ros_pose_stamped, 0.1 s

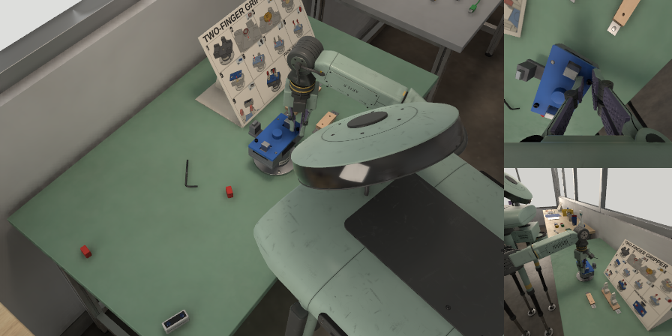R 518 -245 118, 0 0 -100, -76 -65 0, 13. Base. Camera -106 454 1173, 45 -39 -80, -65 -76 0
pose: {position: {x: 0.5176, y: -0.2451, z: 0.1185}, orientation: {x: -0.909, y: 0.417, z: 0.000, w: 0.001}}
gripper: {position: 0.0132}
base: {forward: 0.0000, left: 0.0000, turn_left: 0.000}

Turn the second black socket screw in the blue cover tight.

pose: {position: {x: 0.5168, y: -0.2444, z: 0.1185}, orientation: {x: -0.982, y: 0.189, z: 0.000, w: 0.001}}
base: {forward: -0.0001, left: -0.0002, turn_left: 0.000}
